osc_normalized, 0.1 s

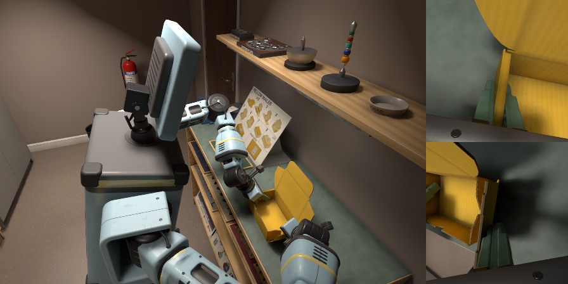R 458 -194 80, 14 54 -83, 36 -81 -47, 0. L 492 60 22, 69 0 -73, -3 -100 -2, 9. Base. Camera 79 -664 848, 21 81 -55, 96 -27 -3

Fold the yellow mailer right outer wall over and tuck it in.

[0.000, 0.028, 0.014, -0.030, 0.078, -0.167, 1.00, 0.000, 0.000, 0.000, 0.000, 0.000, 0.000, 0.98, 0.000, 0.000, 0.000]
